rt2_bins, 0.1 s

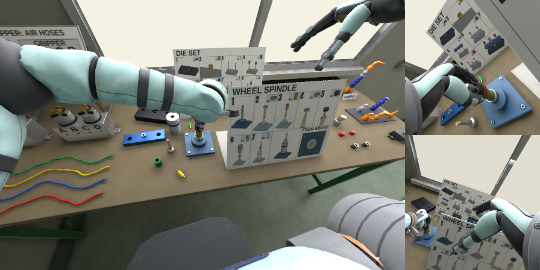R 378 -314 385, 12 46 -88, 97 -26 0, 81, tips 13 -10 103, 18 89 104, 3 90 105. L 469 -117 129, 0 0 -100, -100 -2 0, 28, tips 11 -19 104, 20 -60 105, 5 -60 105. Base. Head -15 44. Camera 147 -26 492, 59 -19 -79, -26 -96 4

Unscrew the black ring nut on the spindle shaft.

0 128 128 128 128 128 128 0 128 128 128 128 128 128 128 128 128 128 128 128 127 128 87 148 128 130 128 128 126 128 128 127 128 128 128 128 128 128
